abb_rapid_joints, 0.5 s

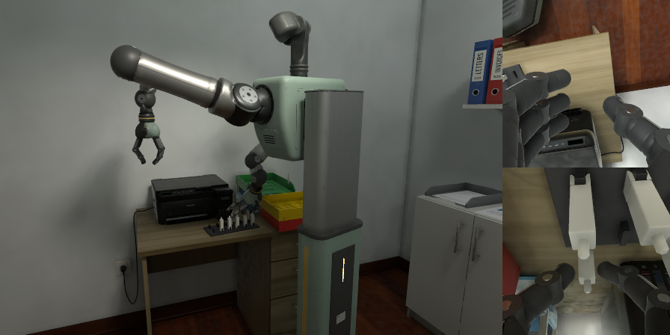R joints 76 8 -123 104 -69 -51 109, 453 -52 61, 50 -7 -86, 15 99 1, 19, tips 0 -19 145, 23 102 129, 0 18 146, -23 103 129. L joints 145 65 -141 112 -84 19 8, 443 424 375, -1 0 -100, 50 87 0, 29, tips 0 25 145, 23 -22 147, 0 -22 147, -23 -23 147. Torso joints 819. Base. Camera -792 818 582, 80 -57 -19, -58 -81 -1
T_ROB_R: MoveAbsJ [75.6,8.2,-123.0,104.0,-68.5,-51.5,109.0], vmax, fine, tool0;
T_ROB_R: g_MoveTo 19.2;
T_ROB_R: Set_thumb [0.0,-19.3,144.7];
T_ROB_R: Set_index [23.0,102.4,129.4];
T_ROB_R: Set_middle [0.0,17.6,146.3];
T_ROB_R: Set_ring [-23.0,102.5,129.0];
T_ROB_L: MoveAbsJ [145.3,65.5,-141.0,112.5,-84.0,19.2,8.2], vmax, fine, tool0;
T_ROB_L: g_MoveTo 29.0;
T_ROB_L: Set_thumb [0.0,24.5,145.2];
T_ROB_L: Set_index [23.0,-22.3,146.7];
T_ROB_L: Set_middle [0.0,-22.2,146.7];
T_ROB_L: Set_ring [-23.0,-23.1,146.8];
Set_torso [818.5];
Set_base [0.0,0.0,0.0];

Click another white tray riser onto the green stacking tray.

T_ROB_R: g_MoveTo 0.0;
T_ROB_R: Set_thumb [0.0,-12.2,144.7];
T_ROB_R: Set_index [23.0,102.5,129.6];
T_ROB_R: Set_middle [0.0,9.3,146.4];
T_ROB_L: Set_thumb [0.0,24.4,145.2];
T_ROB_L: Set_index [23.0,-22.4,146.7];
T_ROB_L: Set_ring [-23.0,-23.6,146.9];
